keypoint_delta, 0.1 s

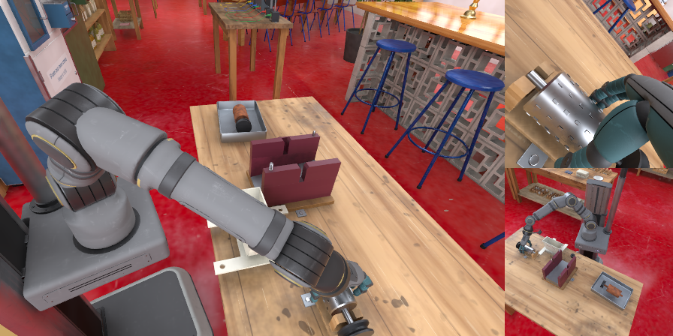R 169 474 220, 0 100 0, 97 0 26, 69, tips 13 -1 104, 18 80 105, 3 80 105. Camera 516, 3 64 77, 100 -4 0

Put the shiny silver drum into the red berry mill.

R500501500505500502496500499t500503500i500498500m500498500
